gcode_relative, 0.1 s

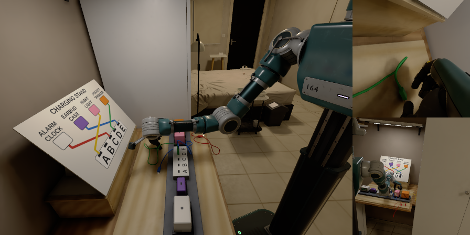R 541 -365 37, -37 -8 -93, 23 -97 -1, 13, tips 18 27 107, 17 67 108, 6 43 74, -10 40 66, -22 39 59. Base. Camera 628 282 556, -25 -84 -49, -95 31 -5

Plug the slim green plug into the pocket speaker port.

G91 G1 X0.9 Y0.5 Z0.0 A0.0 B0.0 C0.0 S12.7
